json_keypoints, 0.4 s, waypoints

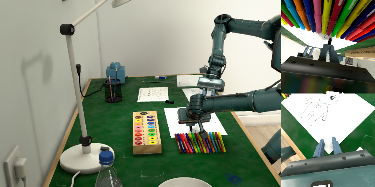R 411 -74 16, 28 50 -82, 86 -50 0, 26. L 501 148 32, 5 -77 -64, 100 7 0, 10. Base. Camera 624 1404 594, 5 -94 -33, -100 -3 -4
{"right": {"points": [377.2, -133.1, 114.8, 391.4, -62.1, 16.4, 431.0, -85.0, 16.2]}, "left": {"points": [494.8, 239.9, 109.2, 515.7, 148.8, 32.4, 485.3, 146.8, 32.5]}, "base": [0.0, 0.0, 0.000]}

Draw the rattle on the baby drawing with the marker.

{"right": {"points": [377.3, -133.3, 112.3, 391.0, -62.7, 13.6, 430.6, -85.8, 13.2]}, "left": {"points": [486.1, 247.9, 108.4, 501.4, 156.5, 31.4, 481.5, 155.2, 31.5]}}
